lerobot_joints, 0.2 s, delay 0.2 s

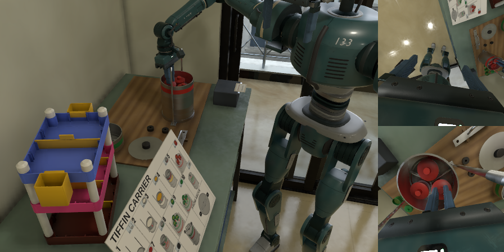R joints 42 105 -63 102 -78 71 70, 286 -541 194, -4 9 -100, 96 29 -1, 14. L joints 153 10 -111 77 -29 100 -120, 352 16 587, 0 0 -100, 0 -100 0, 110. Torso joints 500. Base. Camera 1080 488 916, -53 -61 -60, -75 66 -1
{"right_j1.pos": 42.2, "right_j2.pos": 105.0, "right_j3.pos": -62.9, "right_j4.pos": 102.2, "right_j5.pos": -77.5, "right_j6.pos": 71.1, "right_j7.pos": 70.1, "right_grip.pos": 12, "left_j1.pos": 152.6, "left_j2.pos": 10.2, "left_j3.pos": -111.3, "left_j4.pos": 77.2, "left_j5.pos": -29.5, "left_j6.pos": 99.9, "left_j7.pos": -119.7, "left_grip.pos": 100, "t1.pos": 500.2, "forward.pos": 0.0, "left.pos": 0.0, "turn_left.pos": 0.0}

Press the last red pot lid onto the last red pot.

{"right_j1.pos": 42.0, "right_j2.pos": 104.4, "right_j3.pos": -63.1, "right_j4.pos": 101.1, "right_j5.pos": -77.5, "right_j6.pos": 70.8, "right_j7.pos": 69.3, "right_grip.pos": 0, "left_j1.pos": 152.6, "left_j2.pos": 10.1, "left_j3.pos": -111.3, "left_j4.pos": 77.2, "left_j5.pos": -29.5, "left_j6.pos": 99.9, "left_j7.pos": -119.7, "left_grip.pos": 100, "t1.pos": 500.2, "forward.pos": -0.1, "left.pos": 0.1, "turn_left.pos": 0.0}
